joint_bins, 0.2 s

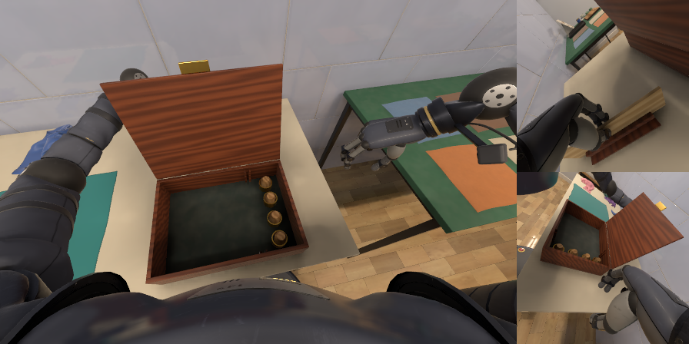R joints 83 84 -77 126 115 -66 -39, 376 -253 192, 0 0 -100, 22 98 0, 49, tips 15 15 125, 24 79 125, 7 79 125, -10 40 66, -22 39 59. L joints 59 38 -49 66 92 -79 -62, 613 236 66, 0 0 -100, -20 98 0, 0, tips 16 -39 124, 25 -54 125, 6 -54 125, -10 -40 61, -21 -40 55. Torso joints 658. Base. Head 0 57. Camera 120 0 556, 54 0 -84, 0 -100 0

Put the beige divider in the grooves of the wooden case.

128 128 128 128 128 128 128 132 128 128 128 128 128 128 128 128 128 128 128 128 128 128 128 128 128 128 128 128 128 128 0 128 128 128 128 128 128 128 128 128 128 128 127 128 128 127 128 128 128 128 128 128
